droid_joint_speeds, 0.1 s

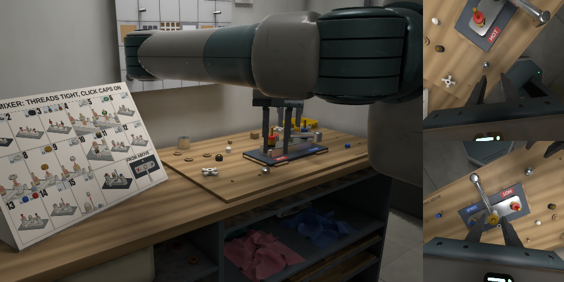R joints 91 36 -90 106 -89 91 99, 589 -161 117, 0 0 -100, 49 87 0, 45. L joints 88 19 -90 119 -92 91 -122, 461 10 96, -1 0 -100, -67 -74 0, 41. Torso joints 653. Base. Camera -225 639 398, 81 -50 -29, -53 -85 0

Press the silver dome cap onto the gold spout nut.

[0.05, 0.01, 0.03, -0.01, 0.06, 0.05, -0.02, 0.65, -0.03, 0.01, -0.02, -0.09, -0.04, -0.02, -0.09, 0.68, 0.000, 0.000, 0.000, 0.00]
